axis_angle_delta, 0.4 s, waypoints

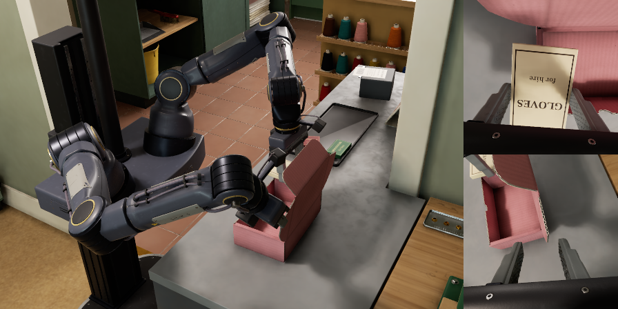R 598 -173 194, -1 61 -79, 98 -15 -12, 45. L 503 105 107, 11 0 -99, -7 -100 -1, 73. Base. Camera 1002 -901 888, -47 69 -55, 84 54 -4

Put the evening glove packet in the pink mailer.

right position: 0.0 -0.1 0.0
left position: 2.0 -6.5 -1.8; rotation: 0.00 -0.04 1.00 6.6; gripper: 6.7
base: 0.0 0.0 0.0
